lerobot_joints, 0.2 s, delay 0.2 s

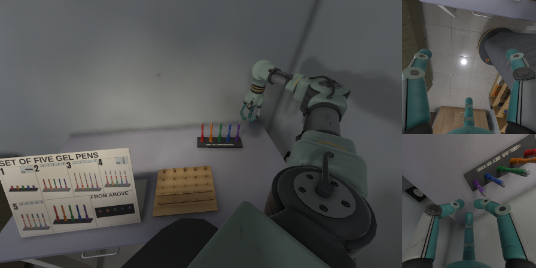R joints 83 82 -88 61 124 -101 24, 378 -699 184, 4 2 -100, 97 -24 3, 22, tips 0 -19 147, 17 9 146, -16 9 147. L joints 111 58 -82 126 -114 130 -66, 359 267 370, 0 1 -100, 0 -100 -1, 142, tips 0 82 147, 71 -41 147, -71 -41 147. Torso joints 377. Base. Head -45 42. Camera 84 -61 668, 52 -52 -67, -71 -71 0
{"right_j1.pos": 83.0, "right_j2.pos": 82.5, "right_j3.pos": -87.6, "right_j4.pos": 61.5, "right_j5.pos": 124.4, "right_j6.pos": -100.8, "right_j7.pos": 23.7, "right_grip.pos": 15, "right_thumb_x.pos": 0.0, "right_thumb_y.pos": -18.9, "right_thumb_z.pos": 146.8, "right_index_x.pos": 16.8, "right_index_y.pos": 9.5, "right_index_z.pos": 146.4, "right_middle_x.pos": -16.0, "right_middle_y.pos": 9.5, "right_middle_z.pos": 146.6, "left_j1.pos": 110.6, "left_j2.pos": 58.4, "left_j3.pos": -82.5, "left_j4.pos": 125.9, "left_j5.pos": -113.5, "left_j6.pos": 130.2, "left_j7.pos": -66.3, "left_grip.pos": 100, "left_thumb_x.pos": 0.0, "left_thumb_y.pos": 82.0, "left_thumb_z.pos": 146.6, "left_index_x.pos": 71.1, "left_index_y.pos": -41.0, "left_index_z.pos": 146.5, "left_middle_x.pos": -71.1, "left_middle_y.pos": -41.0, "left_middle_z.pos": 146.6, "t1.pos": 376.9, "forward.pos": 0.0, "left.pos": 0.0, "turn_left.pos": 0.0, "pan.pos": -44.9, "tilt.pos": 42.1}

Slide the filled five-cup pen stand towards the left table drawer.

{"right_j1.pos": 75.4, "right_j2.pos": 85.4, "right_j3.pos": -85.8, "right_j4.pos": 57.0, "right_j5.pos": 128.4, "right_j6.pos": -93.1, "right_j7.pos": -24.6, "right_grip.pos": 15, "right_thumb_x.pos": 0.0, "right_thumb_y.pos": -18.9, "right_thumb_z.pos": 146.8, "right_index_x.pos": 16.8, "right_index_y.pos": 9.6, "right_index_z.pos": 146.3, "right_middle_x.pos": -15.6, "right_middle_y.pos": 9.7, "right_middle_z.pos": 145.8, "left_j1.pos": 110.6, "left_j2.pos": 58.4, "left_j3.pos": -82.5, "left_j4.pos": 125.9, "left_j5.pos": -113.6, "left_j6.pos": 130.2, "left_j7.pos": -66.4, "left_grip.pos": 100, "left_thumb_x.pos": 0.0, "left_thumb_y.pos": 82.0, "left_thumb_z.pos": 146.6, "left_index_x.pos": 71.1, "left_index_y.pos": -41.1, "left_index_z.pos": 146.5, "left_middle_x.pos": -71.1, "left_middle_y.pos": -41.0, "left_middle_z.pos": 146.5, "t1.pos": 376.9, "forward.pos": 0.0, "left.pos": 0.0, "turn_left.pos": 0.0, "pan.pos": -44.8, "tilt.pos": 42.1}
